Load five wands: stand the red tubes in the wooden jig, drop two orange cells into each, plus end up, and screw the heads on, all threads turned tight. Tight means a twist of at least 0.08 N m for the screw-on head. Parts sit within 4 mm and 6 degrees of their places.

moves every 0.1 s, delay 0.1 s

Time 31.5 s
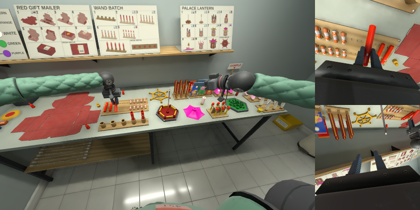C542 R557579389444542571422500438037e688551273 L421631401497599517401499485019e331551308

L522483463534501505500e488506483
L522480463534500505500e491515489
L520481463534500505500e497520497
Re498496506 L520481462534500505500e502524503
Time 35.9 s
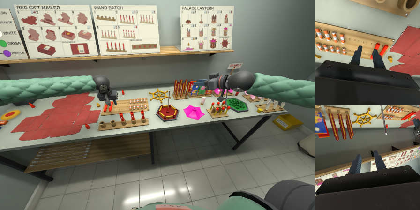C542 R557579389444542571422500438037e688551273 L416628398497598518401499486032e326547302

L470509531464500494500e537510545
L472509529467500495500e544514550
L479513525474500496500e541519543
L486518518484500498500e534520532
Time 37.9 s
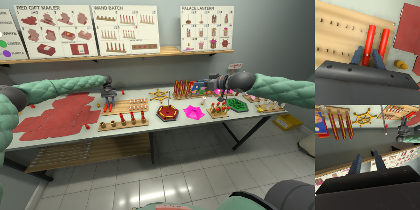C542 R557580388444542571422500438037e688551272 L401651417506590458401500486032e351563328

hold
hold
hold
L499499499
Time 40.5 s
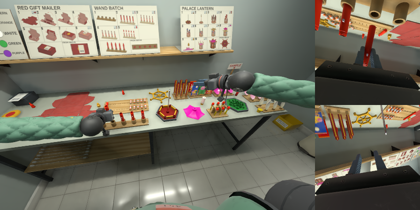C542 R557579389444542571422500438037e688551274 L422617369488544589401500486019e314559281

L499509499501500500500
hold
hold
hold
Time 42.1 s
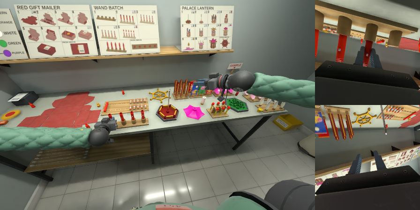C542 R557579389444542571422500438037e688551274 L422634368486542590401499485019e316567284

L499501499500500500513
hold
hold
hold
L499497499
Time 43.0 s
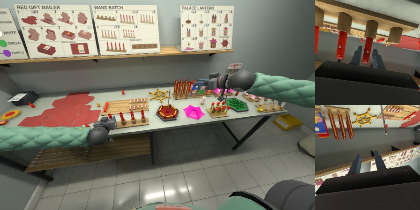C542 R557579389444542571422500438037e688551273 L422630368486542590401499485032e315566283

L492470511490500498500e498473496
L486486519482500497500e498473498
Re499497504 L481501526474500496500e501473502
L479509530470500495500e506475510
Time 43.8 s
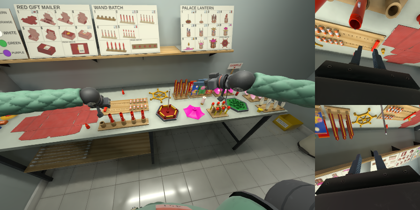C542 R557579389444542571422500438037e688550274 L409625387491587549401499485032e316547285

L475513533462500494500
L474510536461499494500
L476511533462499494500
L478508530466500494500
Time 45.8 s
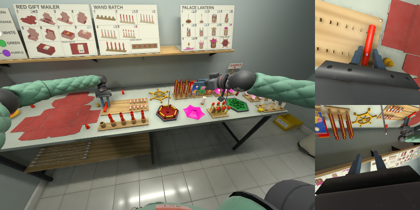C542 R557579388444542571422500438037e688551272 L391650415506591458401500485032e346562324

hold
hold
L499498498
L499491498e505496505
L499481498501500500500
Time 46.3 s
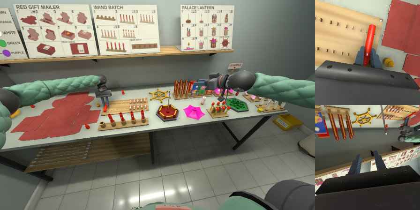C542 R557579389444542571422500438037e688551272 L391650415506591458401500485019e346562324

L500470497503500501500
L501465493506500501500
L503470483514500502500
L505479474522500503500e466483463
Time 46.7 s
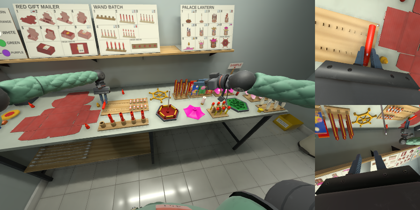C542 R557579388444542571422500438037e688551272 L392639414505592462401500486019e342556320

L507485466529500504500e459484450
L509485462534500505500
L510484460535500505500
L510484460535500505500e469496446
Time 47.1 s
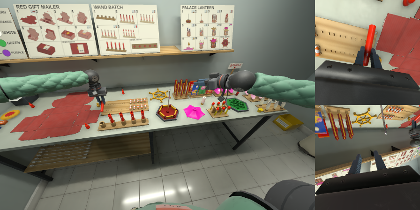C542 R557578388444542571422500438037e689551273 L395632401499600502401499485019e324549299

L510484461535500504500e474500448
L511483462534501504500e479508453
L509484464531501505500e482517458
L509482465531500505500e486518464
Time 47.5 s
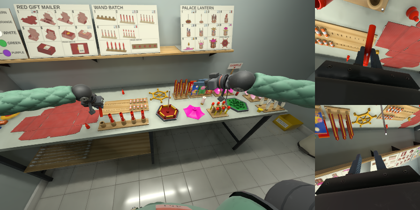C542 R557578389444542571422500438037e688551273 L399625385492586551401500485018e312549276

Re498499507 L509484464531500505500e489521467
L509483465530500505500e492520473
L506489473523500503500
L504498482516500502500
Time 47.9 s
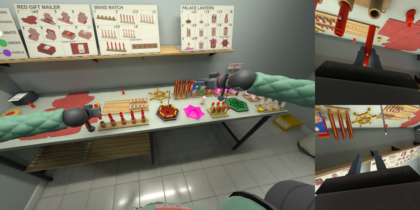C542 R557578389444542571422500438037e688551274 L403618371488555582401500486018e306556260

L501507491508500502500
L499513497
L499510499
L499503499
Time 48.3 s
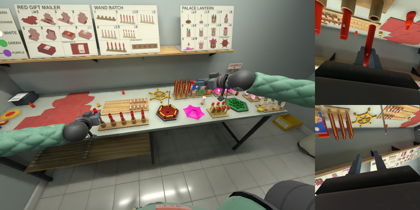C542 R557578390444542571422500438037e688551274 L405620366487542590401500486018e306561258

hold
hold
L500503499501500500500
L500507500
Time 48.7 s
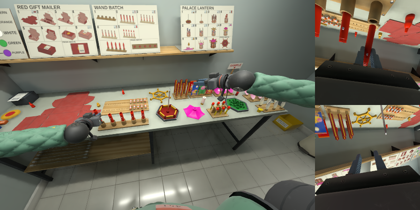C542 R557578389444542571422500438037e688551274 L405621366487542590401500486018e306562258

L500510500
L500512499
L500518498e503505509
L500522498
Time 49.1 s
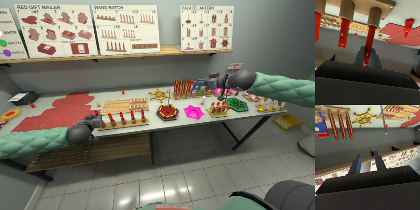C542 R557578389444542571422500438037e688551274 L405625366487542590401500486018e306564259

L500518499
L499513499
hold
L500501499
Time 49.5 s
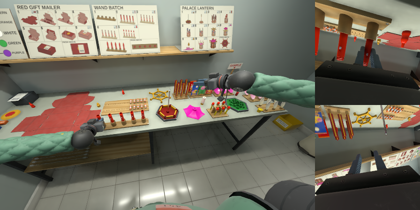C542 R557579389444542571422500438037e688551274 L405633366487542590401500486018e307567261

L500500499
hold
L499500499499500500514
hold
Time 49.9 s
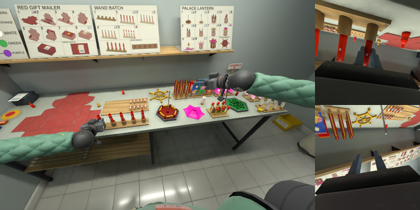C542 R557579390444542571422500438037e688551274 L405634366487541590401500486018e307567261

hold
hold
L500497499
L500489499
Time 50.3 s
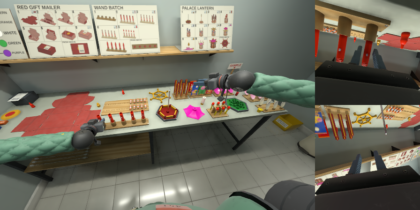C542 R557579389444542571422500438037e688551274 L405634366487542590401499486032e307567261

L500479499
L500464499500500501500e498485497
L502454501499501503489e498480499
L509459505497505509500e502481510
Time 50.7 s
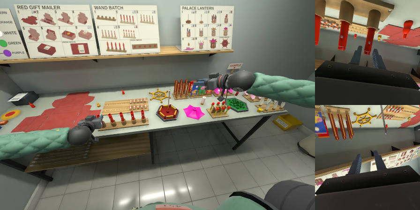C542 R557579389444542571422500438037e689551274 L405623366486542590401498486032e307564259

L516475510493509516500e506483525
L524489517489515526500e514481545
L531501522486520534500e522476560
L537506525484525538500e530471568
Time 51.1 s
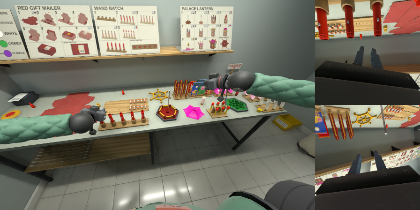C542 R557579390444542571422500438037e688550274 L413615372488549586405468505021e309555269

L541506527482529541500e537462572
L541507526482531541500e542456569
L542506527482534541500e549448567
L541507526482536538500e555447560
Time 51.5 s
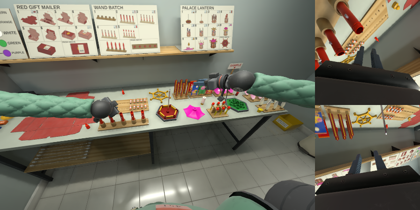C542 R557579389444542571422500438037e688551273 L430618383490563577450430551021e323540296

L542506527481538538500e562444557
L540506526482538535500e565447550
L540506526483540533500e569449544
L538505525484541530500e570455537
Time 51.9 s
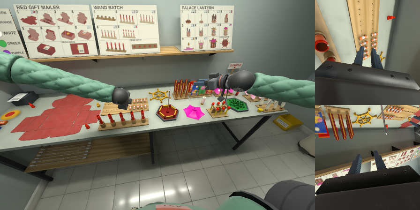C542 R557579389444542571422500438037e688551273 L448622394491576564526440576021e348517319

L537505524484540527500e570462532
L535504522486539524500e565471527
L534504522486539522500e563479524
L529506520488535518500e545498521
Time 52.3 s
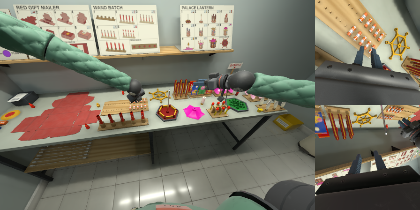C542 R556579389444542571422500438037e688551273 L464625405493586550583477551021e376499332

L524510517491529514500e521523521
L516522514493521509500e499549522
L507536513496512505500e486571522
L501539510499506502500e482574517
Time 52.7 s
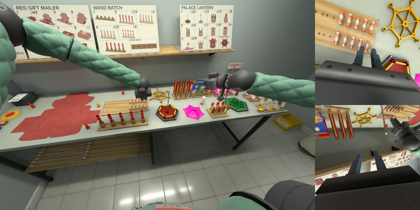C542 R556579389444542571422500438037e687550274 L473632413493591541598499518021e386504340

L499530506e490554511
L499517502
L500506500
hold
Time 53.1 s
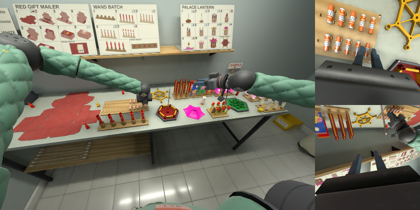C542 R557579388444542571422500438037e688551272 L474644415494591541599500515021e381525343

hold
hold
hold
L499504499
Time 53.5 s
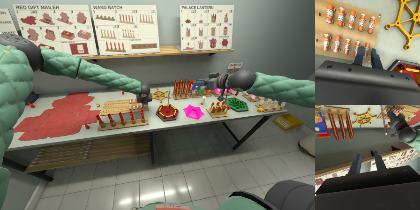C542 R556579389444542571422500438037e688551273 L473644415494591541599500515021e381526344

L499510499
L499513499
L498512499500499500500
L498507499
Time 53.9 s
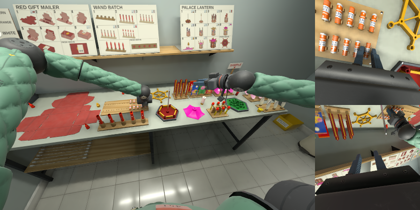C542 R556579389444542571422500438037e688551273 L473648415494591541599500515021e381529345

L499501499500500500478
hold
hold
L499499499
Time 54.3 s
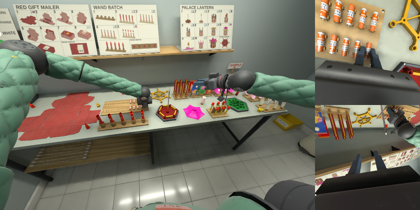C542 R556579388444542571422500438037e688551273 L473650415494591541599500515013e381530345

L499497499
L499490499
L499478499
L499461498501499499500e499480495
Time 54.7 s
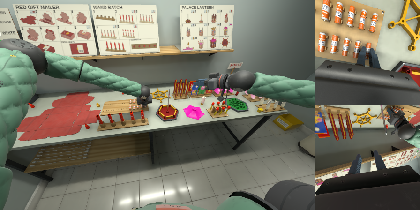C542 R556579388444542571422500438037e688551273 L473647415494591541599500515012e381529345

L500449497501497498500e497473492
L500450493501491495500
L500460489501483490500
L499475483502472483500
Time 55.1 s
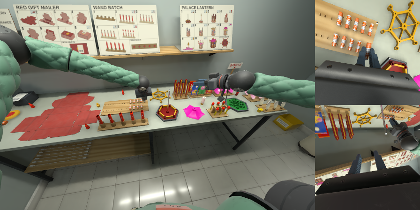C542 R556579388444542571422500438037e687551273 L473629413494591542597494525012e377519340

L500484478503463477500e478512491
L500488474503458474500
L500488473502456473500
L500488472501454471500e475526490
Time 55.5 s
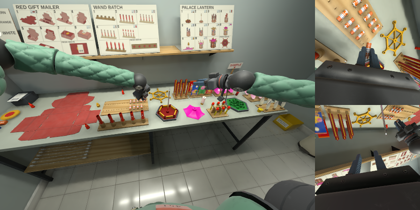C542 R556579389444542571422500438037e688550273 L473622404501590544563465569012e367521335

L500489472500455471500e475527489
L500488472499455470500e475529488
L500489472498456470500e477531488
L501488472496455469500e478533488
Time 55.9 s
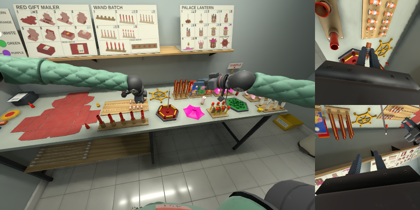C542 R557579389444542571422500438037e688551273 L474617393509588547489454588012e355532329

L501488471495454468500e481534488
L500488473495457470500e483532488
L500490475495461472500e484531488
L500493481496470478500e488524491
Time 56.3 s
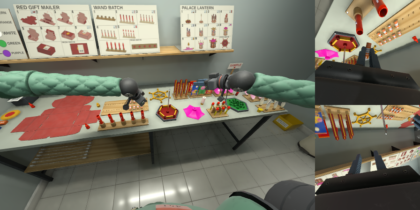C542 R557579389444542571422500438037e688551273 L474612382517585549423480561012e345544323

L500497486496479484500
L500504492498487491500
L499513495499494496500
L499511498
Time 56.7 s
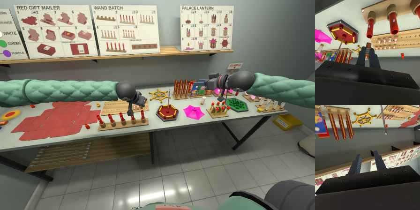C542 R557579389444542571422500438037e688551273 L474613377520584551407500537012e341553320

L499505499
hold
hold
hold
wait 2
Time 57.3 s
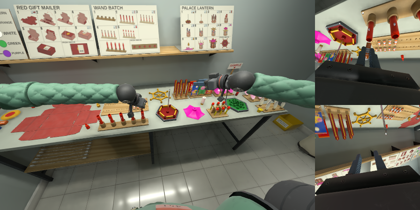C542 R557579389444542571422500438037e688551273 L474616377520584551407500537012e341555320

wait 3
L500502498
L500505498
L500506499
L500504500501500499500
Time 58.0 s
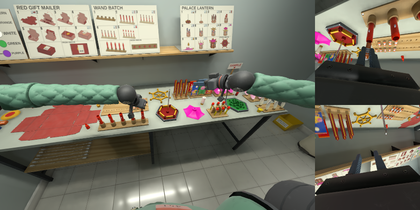C542 R557579389444542571422500438037e688551273 L474618377520584551407500537012e341556320

L500502500503500498500
L500500500506500497500
L499500499512500495500e494515492
L498500497517500494500
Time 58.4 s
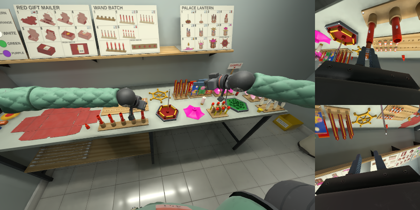C542 R557579389444542571422500438037e688551273 L475619377523580556407501537012e340559319

L498500496520500492500
L498501495522500491500
L498501495523500491500e489540479
L498502495522500492500
